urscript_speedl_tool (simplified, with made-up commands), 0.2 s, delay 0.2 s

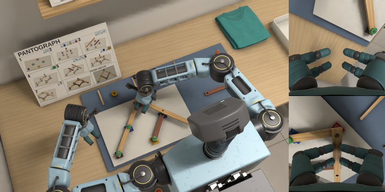R -9 1355 619, 1 100 0, 44 0 90, 9, tips 19 -12 109, 19 13 109, -19 13 109, -19 -12 109. L -256 1285 450, 0 100 0, 73 0 -69, 24, tips 19 20 109, 19 -20 109, -19 -20 109, -19 20 109. Base. Camera 2242, -1 90 44, 100 1 0

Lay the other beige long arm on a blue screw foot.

right: speedl(in_tool([0.001, 0.000, 0.044, 0.00, 0.00, 0.00]), a=5)
right: rq_move(255)
right: set_thumb([0.000, 0.000, 0.000])
right: set_index([0.000, 0.000, 0.000])
right: set_middle([0.000, 0.000, 0.000])
right: set_ring([0.000, 0.000, 0.000])
left: speedl(in_tool([0.000, 0.000, 0.000, 0.00, 0.00, 0.00]), a=5)
left: rq_move(199)
left: set_thumb([0.000, 0.000, 0.000])
left: set_index([0.000, 0.000, 0.000])
left: set_middle([0.000, 0.000, 0.000])
left: set_ring([0.000, 0.000, 0.000])
set_base([0.000, 0.000, 0.00])
